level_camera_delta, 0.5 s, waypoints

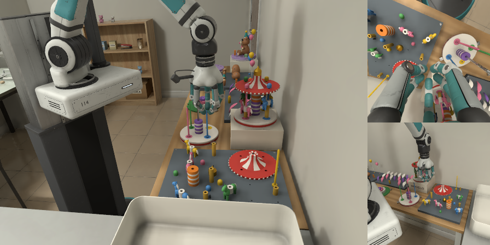R 53 361 784, 1 100 0, 68 -1 73, 21, tips 0 -19 146, 18 -6 146, 11 15 146, -11 15 147, -17 -6 146. Base. Camera 533, -3 46 89, 100 7 0

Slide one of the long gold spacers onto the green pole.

R495586335499520501502t500499500i501500500m501501500r499501500l499500500 B500500500
